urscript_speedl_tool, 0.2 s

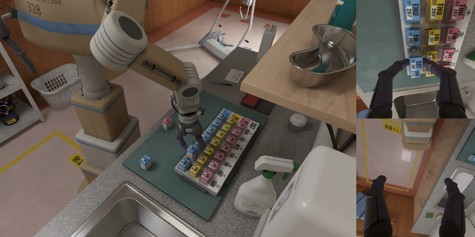R -492 366 600, 0 100 0, 94 0 -35, 126, tips 0 -74 146, 0 74 147. L 55 646 500, 12 99 -8, 82 -14 -56, 21, tips 0 19 145, 0 -19 146. Base. Camera 1640, 1 70 71, 100 -1 0

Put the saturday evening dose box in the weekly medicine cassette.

speedl(in_tool([0.000, 0.000, 0.000, 0.00, 0.00, 0.00]), a=5) # right
rq_move(0) # right
set_thumb([0.000, 0.000, 0.000]) # right
set_index([0.000, 0.000, 0.000]) # right
speedl(in_tool([-0.002, -0.003, 0.033, 0.01, -0.01, 0.05]), a=5) # left
rq_move(242) # left
set_thumb([0.000, 0.000, 0.000]) # left
set_index([0.000, 0.000, 0.000]) # left
set_base([0.000, 0.000, 0.00])
